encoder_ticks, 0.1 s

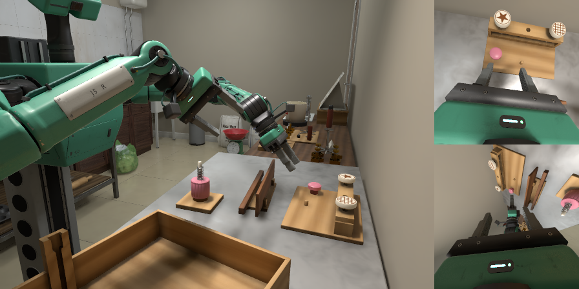R joints 78 51 -59 119 72 -63 -36, 616 -133 1082, 60 54 -59, -70 0 -71, 70. L joints 88 30 -91 90 54 -65 -119, 762 103 913, 63 -9 -77, -14 -99 0, 60. Torso joints 548. Base. Camera 787 -778 1206, -28 92 -26, 96 29 0
2937,2627,1378,3399,2863,1328,1634,70,3046,2389,1008,3073,2665,1309,691,60,548,0,0,2048

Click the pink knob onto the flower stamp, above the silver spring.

2936,2627,1378,3400,2863,1328,1634,70,3019,2367,1004,2972,2669,1363,639,60,548,0,0,2048
